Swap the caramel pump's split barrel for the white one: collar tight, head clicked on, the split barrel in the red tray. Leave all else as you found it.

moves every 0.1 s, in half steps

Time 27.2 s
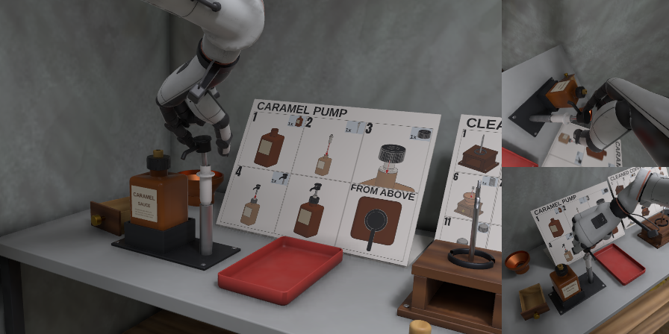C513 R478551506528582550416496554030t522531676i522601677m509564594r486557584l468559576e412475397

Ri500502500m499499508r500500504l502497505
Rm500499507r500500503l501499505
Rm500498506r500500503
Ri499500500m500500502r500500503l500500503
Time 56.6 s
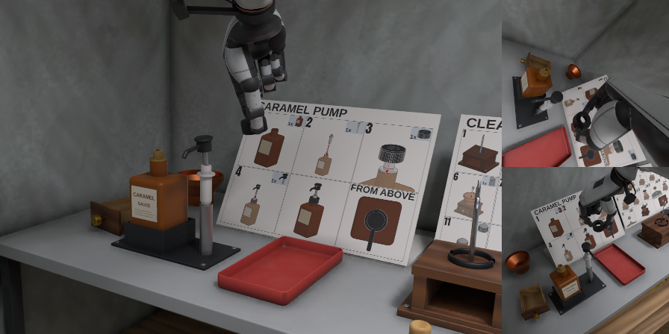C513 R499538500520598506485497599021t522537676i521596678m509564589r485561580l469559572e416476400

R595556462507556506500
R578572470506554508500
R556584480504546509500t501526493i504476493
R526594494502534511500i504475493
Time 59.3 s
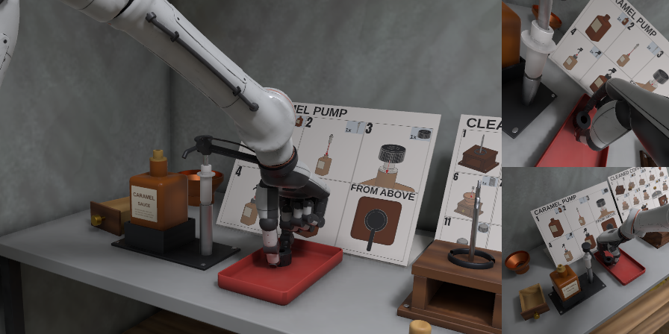C513 R512598497499600500542501591021t522537676i523596678m509564589r485561580l469559572e432480412

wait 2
Rt501513497i501488497
R498498498t500499500i500499500
R498496498i500501500
R500494500t500499500i500501500
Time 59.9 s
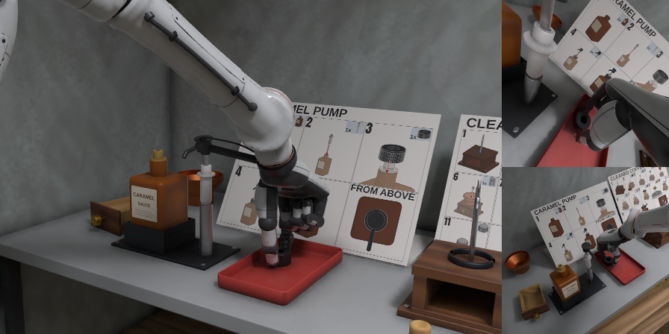C513 R512597497500600500542500591024t522535676i522598678m509564589r485561580l469559572e432480412

R500494500t500499500i500502500
Rt500498500i500502500
Rt500494500i500505500m500498506r500497504l501498503
Rt500495500i500504500m500497510r501496505l500498504
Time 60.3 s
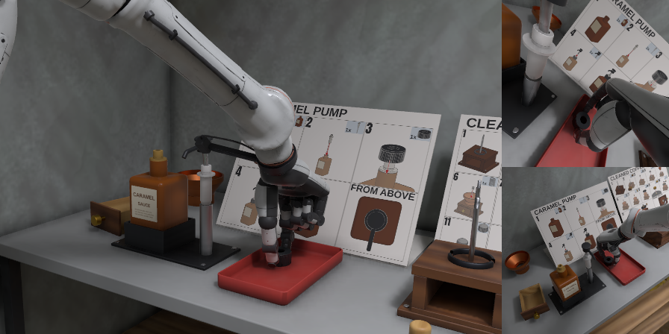C513 R512597497500600500542500591028t522533676i522601678m509564591r485560581l469559573e432480411

Ri499502500m500498511r500498509l501497508
R498494498m499500508r500499507l501499505
R498470498503500495500m499500505r500499504l501500504
R497440497506500491500m500500503r500500503l501500502
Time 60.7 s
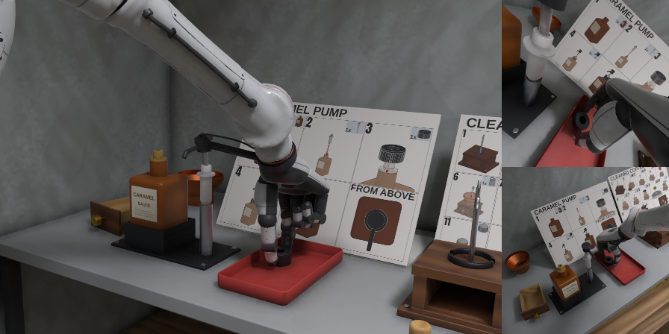C513 R512595497501600501542499591031t521530676i521604678m509561603r486557590l469556581e430480410

R493410496509500488500r500500503l500500502
R491392494512498484500t500502501i500497500m500501502r500500503l501499503
R484378490510498482500t500504501i500495500r500500502
R476370487507498479500t500504500i500495500
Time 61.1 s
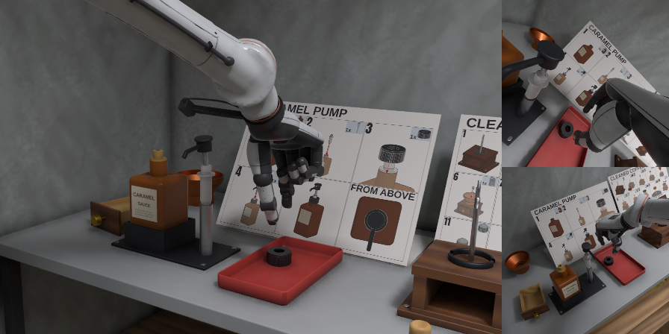C513 R511572496513599509541487590028t522531677i522601678m509562605r486557594l470555584e417476400

R461370491505494479500t500503499
R447378498502490480500t500513497i501487497m500500497r500501497l500501498
R425390514497486479500t500502500i500497500m500500499r500501500l500500501
R406404528488482479500t501509499i501490498m500500498r500500498l500500498
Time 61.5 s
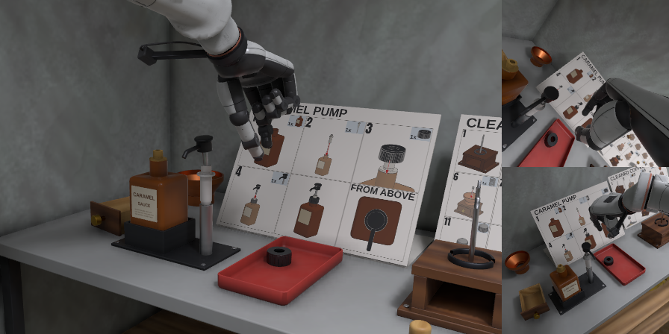C513 R500546496529595512531479593015t522541675i522592677m509562604r486558592l470556584e401475387

R393426539486480480500t500495501i499505501m500500502r500500501l500500501
R387442546486478480500
R394468542486482482500
R403488538484484482500
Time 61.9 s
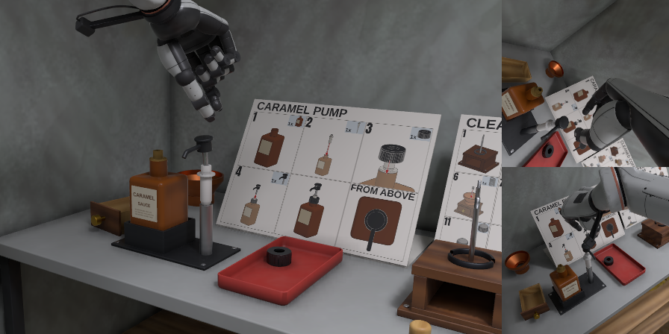C513 R478533504543590507515485598021t521536676i522596678m509562606r486557593l470556584e399477378

R413508534484486482500
R415520532484488478500
R415532530485488474500
R413538530488486471500
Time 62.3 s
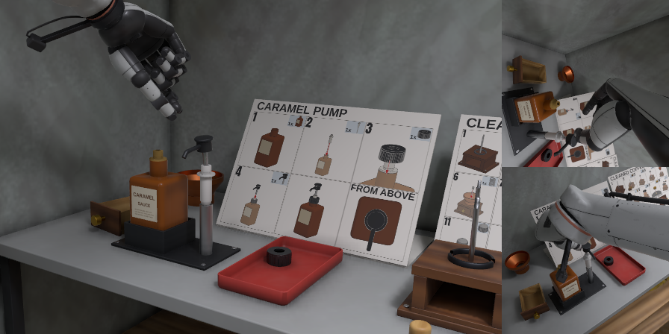C513 R462535510556583501506494600022t521536676i522596678m509562606r486558593l470556584e404477377

R409546529491484469500
R412544525495484466500
R428536521499484469500
R446528514501484478500
